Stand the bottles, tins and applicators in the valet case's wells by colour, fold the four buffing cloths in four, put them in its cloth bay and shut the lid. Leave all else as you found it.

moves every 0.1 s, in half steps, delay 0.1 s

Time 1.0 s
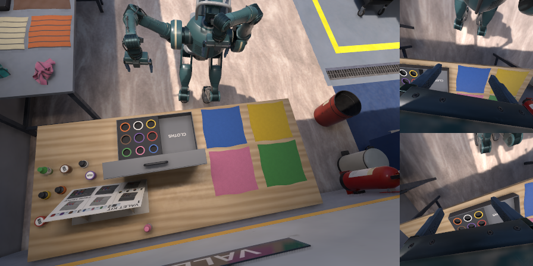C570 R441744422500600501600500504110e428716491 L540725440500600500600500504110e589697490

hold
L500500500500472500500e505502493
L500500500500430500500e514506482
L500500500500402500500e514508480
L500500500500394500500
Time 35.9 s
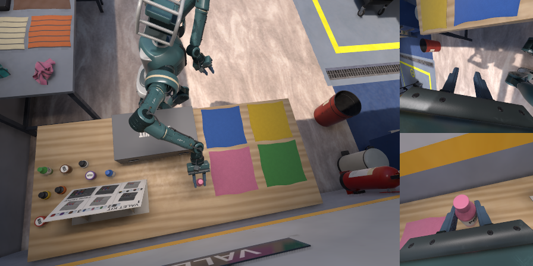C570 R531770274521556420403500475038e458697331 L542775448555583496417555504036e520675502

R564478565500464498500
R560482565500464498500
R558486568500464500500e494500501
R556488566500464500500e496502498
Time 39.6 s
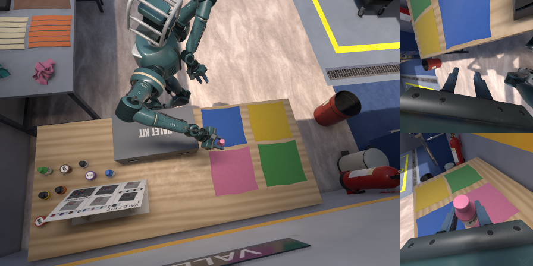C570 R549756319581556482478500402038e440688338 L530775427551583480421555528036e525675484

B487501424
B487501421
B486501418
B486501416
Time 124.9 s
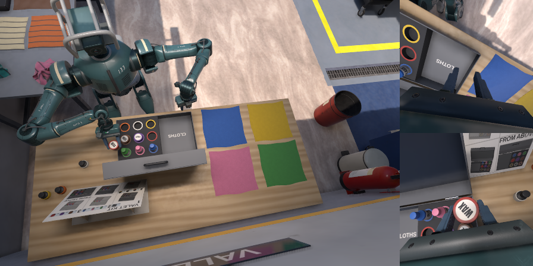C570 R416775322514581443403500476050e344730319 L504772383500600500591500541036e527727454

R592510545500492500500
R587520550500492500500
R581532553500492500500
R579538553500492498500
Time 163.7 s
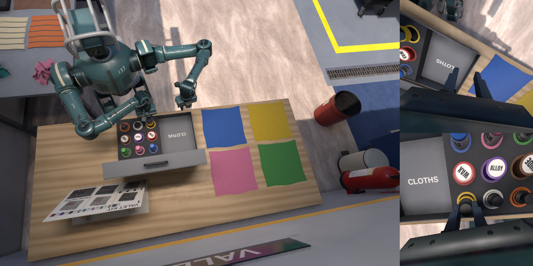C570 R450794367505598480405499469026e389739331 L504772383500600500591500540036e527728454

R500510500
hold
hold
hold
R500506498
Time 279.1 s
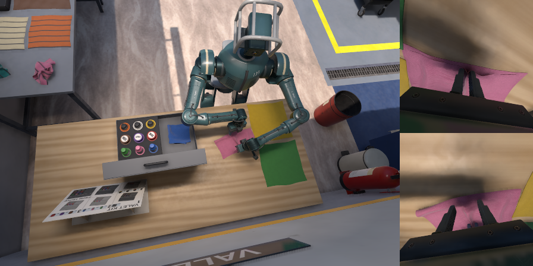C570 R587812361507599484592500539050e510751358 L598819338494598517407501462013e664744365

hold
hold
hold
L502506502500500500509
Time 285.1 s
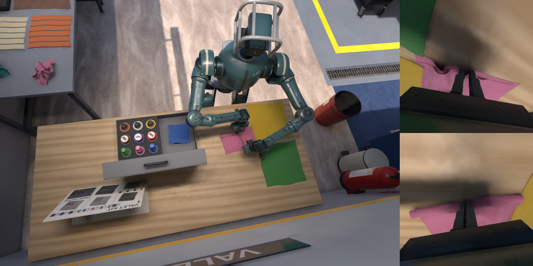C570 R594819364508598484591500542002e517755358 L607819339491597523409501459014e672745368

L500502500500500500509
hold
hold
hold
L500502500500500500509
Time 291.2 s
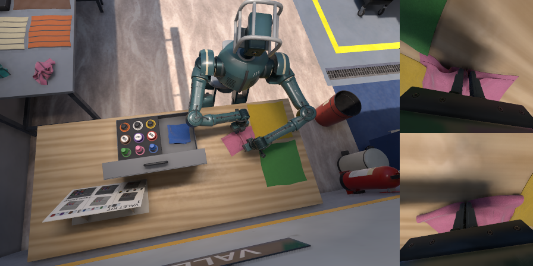C570 R594819364508598484591500542002e517755358 L609820340494598517410502456014e673743368

hold
L500510502500500500497
hold
L500510502502500500497
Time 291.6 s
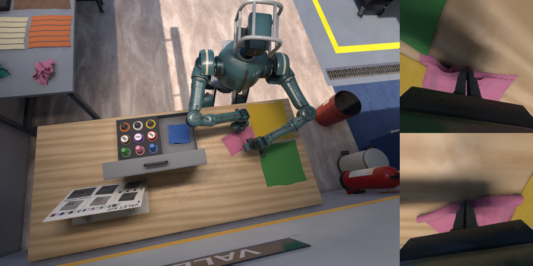C570 R594819364508598484591500542002e517755358 L608820340494598517410502456005e673743368

hold
hold
hold
hold
L500510500500500500504
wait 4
R498494498 L500500500
R496484498 L498488500
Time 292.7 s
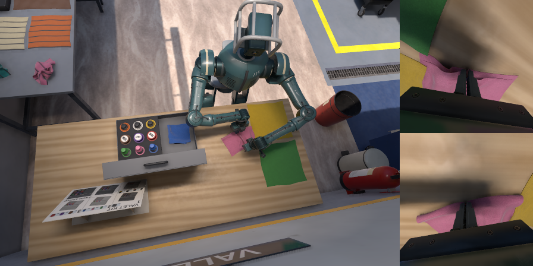C570 R594819364508598484591500542002e517755358 L609820340494598517410502456004e673743368

R494468499 L494472501
R492456501 L492456501
R492452501e492486499 L492452499500502500500e498472498
R494454499500502500500e496468497 L490452499e496470498
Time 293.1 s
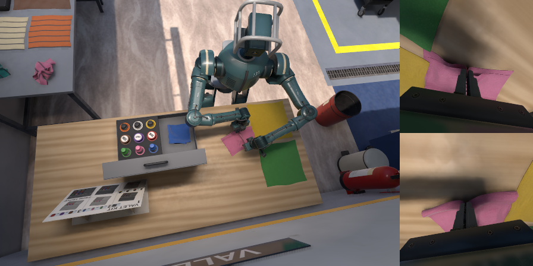C570 R593812364508598484591500542002e515752358 L607813341494598517410502456004e673739368

R494456503500506500500 L488454501500506500500
R497454504500508500500 L486454502500508500500
R497454506500510500500 L486454502498510500500
R497456504498510500500 L484456502498512500500
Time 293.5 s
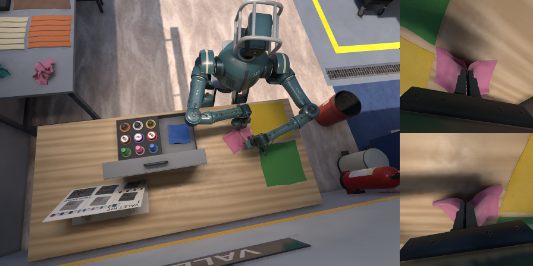C570 R592802364507598484592500539002e514745357 L605803341495598517408502460004e672734368

R497456506498510500500 L484456502498512500500
R497458508498512500500 L482456502498512500500
R497462508498514500500 L480458502498514498500e481472496
R493466509498514500500 L474462503498518498500
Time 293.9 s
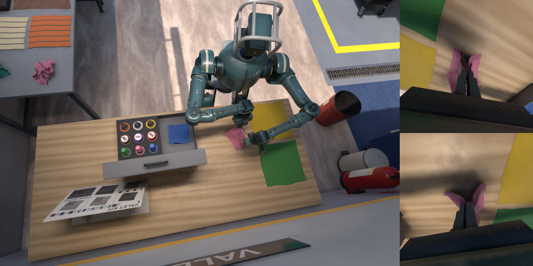C570 R591793366506598482595500531002e515741357 L601794341496599516405501469004e669729367

R489468509496518498500 L466468504498520498500
R485472512496522498500 L460474503496522500500
R483478512496524498500 L460478503496524500500
R485482512496522498500 L460482503496524500500
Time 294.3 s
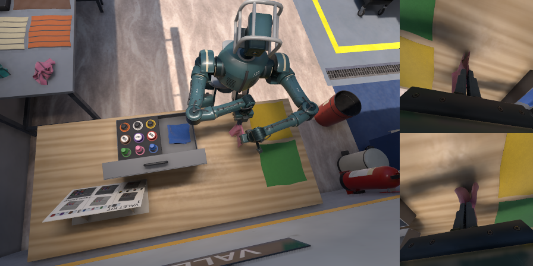C570 R588786368504598478599500517002e515737357 L594787342499599514401501483004e662726365

R487486510498518500500 L468486502496518498500
R493490507498512500500 L478492501496512498500
L488496499498506500500
hold
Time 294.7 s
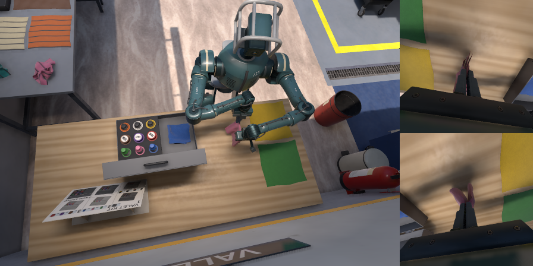C570 R586784370501597476600500506002e515736357 L588785342501599511400502495004e657725364

R500500500 L500500500
hold
hold
hold
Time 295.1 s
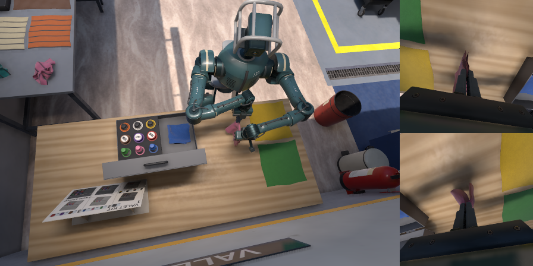C570 R586783370501597476600500506002e515736357 L588784342501599511400501495004e657725364

hold
hold
hold
hold
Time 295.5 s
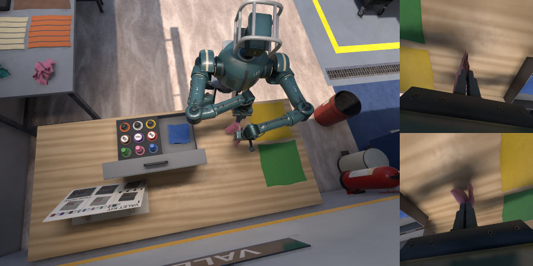C570 R586783370501597476600500506002e515736357 L588784342501599511400501495004e657725364

hold
hold
hold
hold
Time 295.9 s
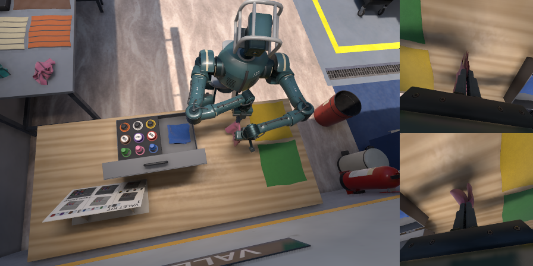C570 R586783370501597476600500506002e515736357 L588785342501599512400501495004e657725364

hold
hold
hold
hold
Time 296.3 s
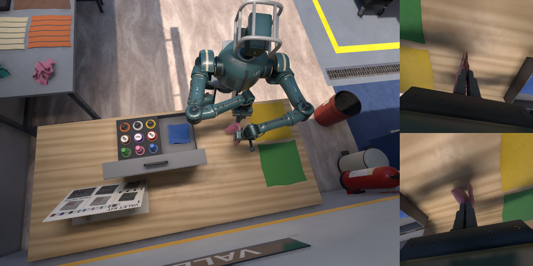C570 R586784370501597476600500506002e515736357 L588785342501599512400501495004e657725364

hold
hold
hold
B500498500
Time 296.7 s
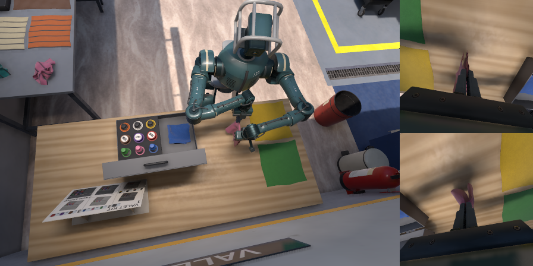C570 R586784370501597476600500506002e515736357 L588785342501599512400501495004e657725364

B499495501
B498491502
B497487503
B497484503
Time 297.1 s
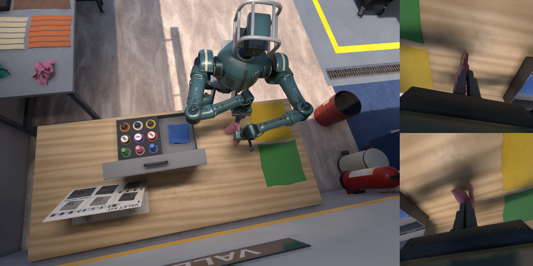C570 R584784370501597476600500506002e512736357 L586785342501599512400501495004e654725365

B496481504
B495477504
B495474505
B494471505
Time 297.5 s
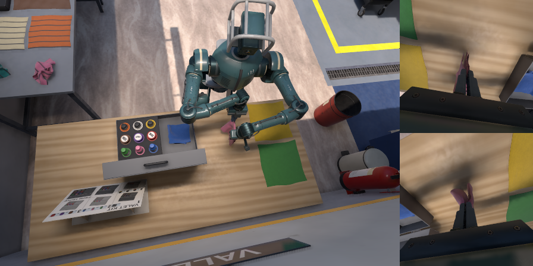C570 R576784371502597476600500507002e504736357 L579785344501599512400501494004e646725367

B494468506
B493466507
B493464507
B492463507
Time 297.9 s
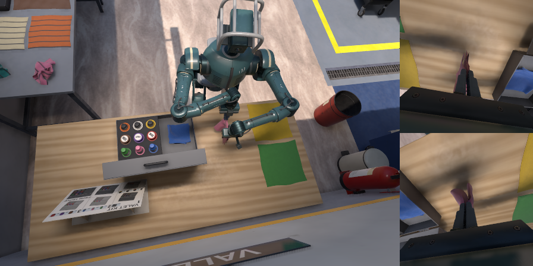C570 R564784373502597476600500509002e492736358 L567785346500599512400501492004e633725371

B492462508
B492461508
B492460508
B492460507
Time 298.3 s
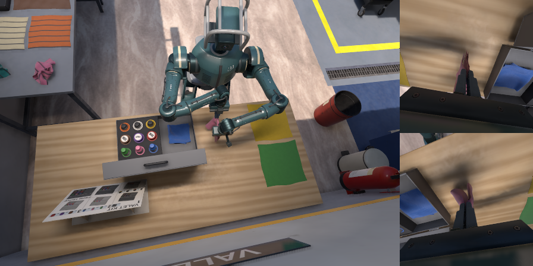C570 R549783376503597476599500511002e477736359 L552785348500599512401501490004e618725374

B492460508
B493461508
B493462508
B493464507
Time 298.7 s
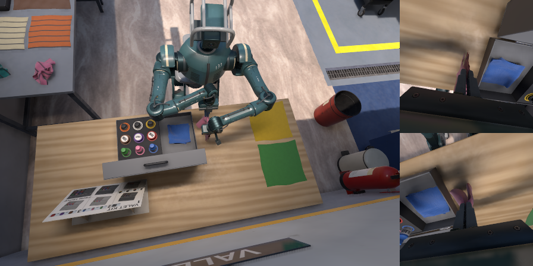C570 R534783377503597476599500514002e462736359 L538784350500599511401501488004e603725378

B493465506
B493467506
B493469506
B494472506
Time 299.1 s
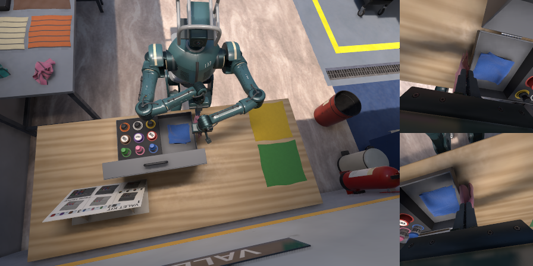C570 R520784378504597476599500516002e450736359 L525785351500599512401501486004e590725380

B495475505
B496478504
B496481504
B497485503
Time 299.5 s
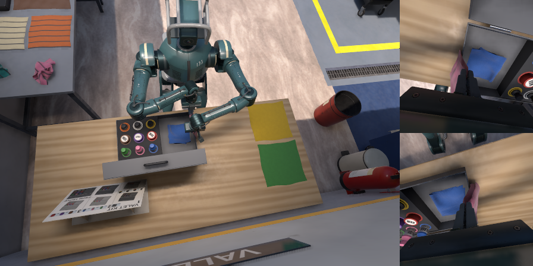C570 R511784379504597476599500517002e441736358 L516785352500599512401501484004e581725382

B498488502
B498492501
hold
hold
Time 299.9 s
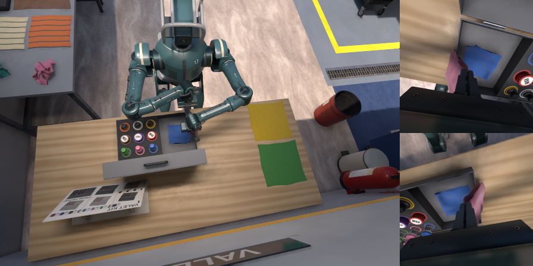C570 R507784379504597476598500517002e438736358 L512785352500599512401502484004e578725382

hold
hold
R498500500
hold
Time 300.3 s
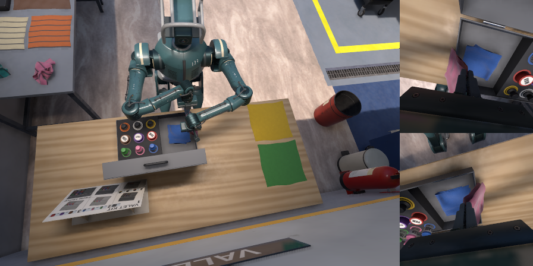C570 R507784380504597476598500517002e438736358 L512785352500599512401501484004e578725382

hold
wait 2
R492504499 L492504499
R483508496 L483508496
R475514493 L475514493
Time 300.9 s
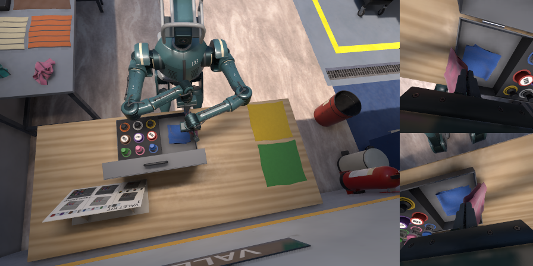C570 R505784379504597476598500517002e436736358 L510785352499599512401501484004e576726382

R469516494 L469516492
R465518492 L465518492
R463520492 L465520492
R465520492 L465520492
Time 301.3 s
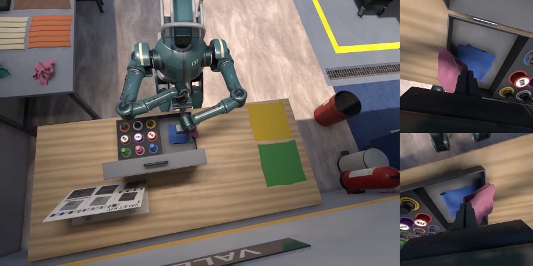C570 R498788378504597476598500517002e428739359 L503789350500599512401502484004e570729379

R465520492 L465520492
R465520492 L465520492
R465520492 L467522492
R467522494 L467522492e463506494
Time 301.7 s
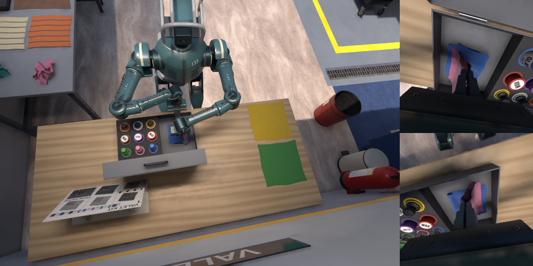C570 R491792376504597476598500517002e419742361 L496793349500599512401502484004e562732378

R469522494 L467522494
R467524494 L469522494
R467526494 L469526494
R469526494 L469528494
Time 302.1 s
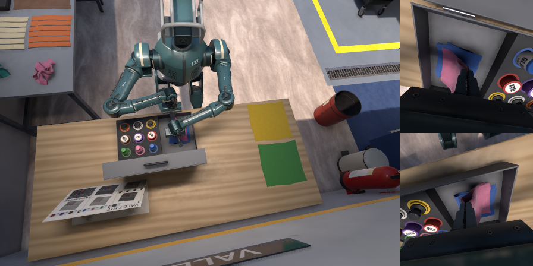C570 R484798375504597476598500517002e410745364 L489798347500599512401501484004e555734377

R469526496 L469526494
R469526496 L471526495
R471528495 L473528495
R473530495 L473530495
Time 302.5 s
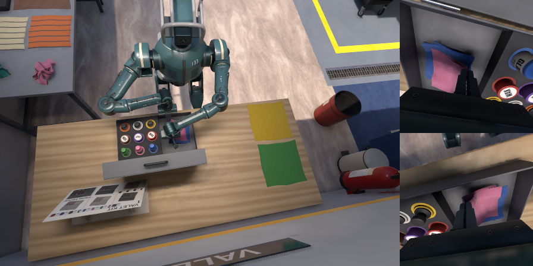C570 R478803374504597476598500517002e402747368 L483804346500599512401501484004e548738377

R475528495 L473530495
R479522496 L479522494
R486514498 L488514497
R494508499 L494506499
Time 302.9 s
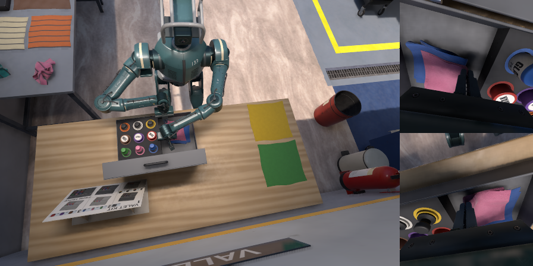C570 R473808373504597476598500517002e397750372 L479809346499599512401501484004e543742378

R498502500
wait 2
R500500500
R500500500500500500520 L500500500500500500518
hold
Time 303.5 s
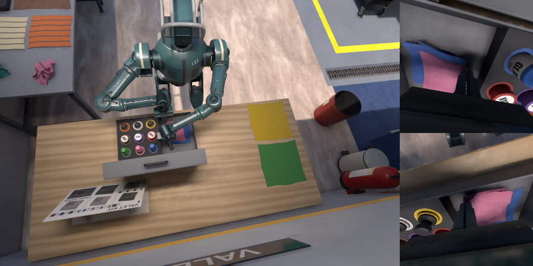C570 R473808373504597476598500517002e397750372 L478809345499599511401501484004e542742378

hold
hold
R500498500 L500498500
R498488500 L498488500
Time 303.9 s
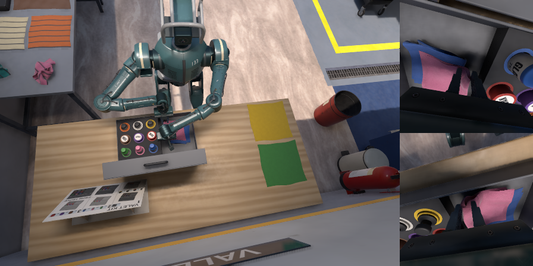C570 R473808373504597476598500517022e397750372 L478809345499599511401501484022e542742378

R498474500e498478498 L498476500
R498458500 L498460500
R498448500 L500446502e502464500
R500444502 L507442505
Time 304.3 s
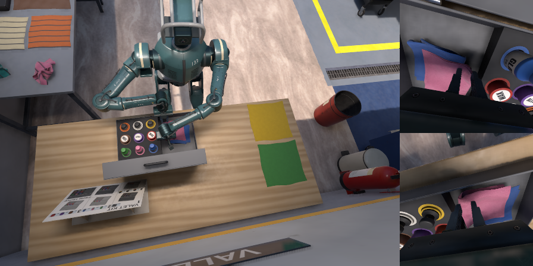C570 R473802373504597476598500517022e396745372 L478803345499599511401501484022e543737378

R504444503 L511442507
R508442503 L515444506
R508448503 L513448507
R504468503 L509468505
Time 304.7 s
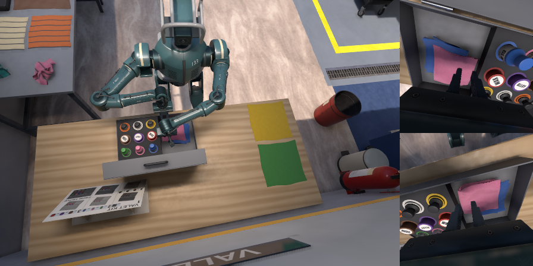C570 R474790373504597476598500518022e398738370 L481791347499599511401501484022e547731378

L502488504
R500498500
hold
hold
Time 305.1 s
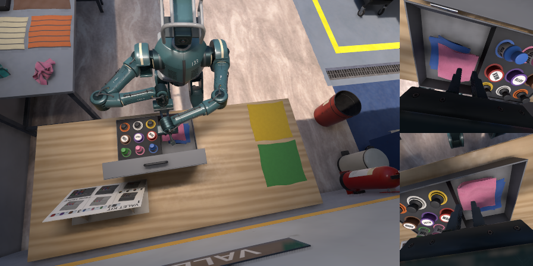C570 R474787374504597476598500517022e398738370 L481788347499599511401501484022e547730378

hold
R508502499500488502500 L534500512500486500500
R514502498502478504534 L568498526500470498534e587482504
R518500500502474504500 L586496532498462498500e602478508
R516498500502472504500 L585496534498462498500e596480515
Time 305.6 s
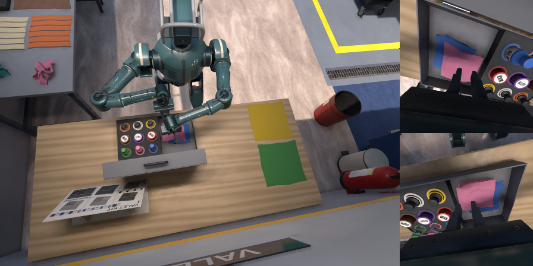C570 R476787374505597478596501527028e400738369 L490788351499599510405502470028e561727378

R516498500502472504500 L582498532500464498500e591486519
R518500498502472504500 L584498532500464498500e585486524
R522500497502468504500 L582498532500464498500e584486530
R522500499505466505500 L576498531500464498500
